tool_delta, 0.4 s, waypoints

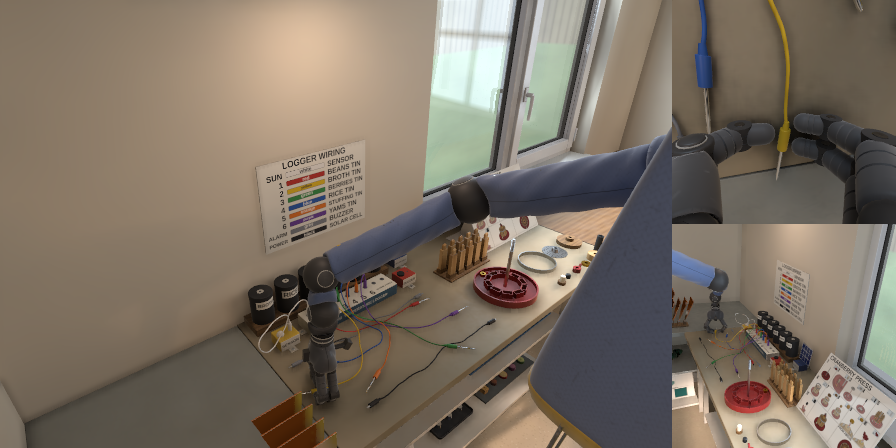R -69 934 814, -8 100 -3, 34 0 -94, 19, tips 0 -22 159, 15 20 159, -15 20 160. Base. Camera 937, -1 46 89, 100 3 0

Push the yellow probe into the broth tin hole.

R500499501500500500488t500505500i500493501m500492500 B500500500
